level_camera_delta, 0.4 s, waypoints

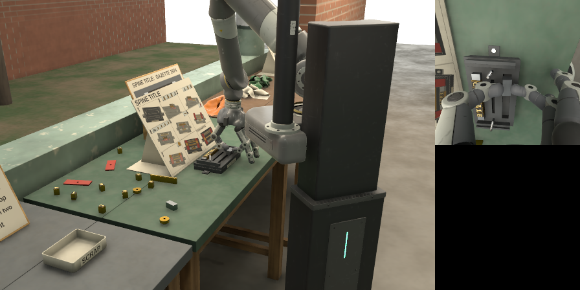R 49 624 1607, -4 100 2, 91 4 -42, 11, tips 0 -19 157, 30 95 176, 0 15 160, -30 97 176. Base. Camera 1462, 0 35 94, 100 0 0

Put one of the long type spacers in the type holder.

R500506502495500488489t500505497i500500500m500490495r500500500 B500500500
